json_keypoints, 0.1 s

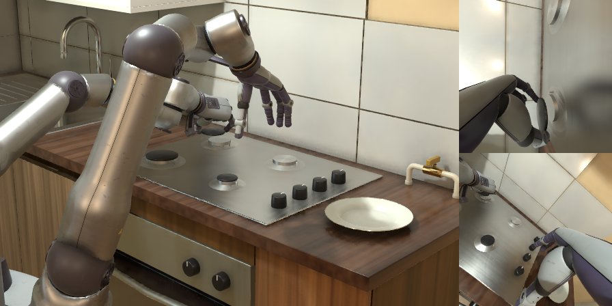R 538 -185 197, 0 0 -100, 100 0 0, 106, tips 16 -12 136, 28 115 137, 6 116 138, -18 116 134. L 837 205 53, 48 57 -66, -82 56 -11, 33, tips 16 -10 137, 26 -87 138, 5 -32 87, -11 -28 77. Camera -714 -1162 654, 73 61 -31, 65 -76 0
{"right": {"points": [537.8, -185.0, 317.2, 475.0, -184.9, 197.3, 600.6, -184.9, 197.2], "thumb": [16.4, -12.1, 135.7], "index": [28.4, 114.7, 137.3], "middle": [5.5, 115.8, 137.9], "ring": [-17.6, 115.8, 133.9]}, "left": {"points": [778.7, 135.7, 132.8, 814.9, 219.3, 50.4, 858.3, 189.7, 56.3], "thumb": [15.6, -10.0, 136.8], "index": [25.7, -86.7, 138.0], "middle": [5.5, -32.0, 87.0], "ring": [-10.9, -27.8, 77.2]}}

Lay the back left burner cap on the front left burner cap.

{"right": {"points": [537.8, -184.9, 317.2, 475.0, -185.0, 197.2, 600.6, -185.0, 197.2]}, "left": {"points": [730.5, 139.6, 145.2, 772.5, 218.7, 63.2, 803.6, 197.5, 67.4], "thumb": [17.2, -24.0, 136.0], "index": [24.7, -73.7, 136.1], "middle": [5.5, -31.0, 82.0], "ring": [-10.9, -26.8, 72.2]}}
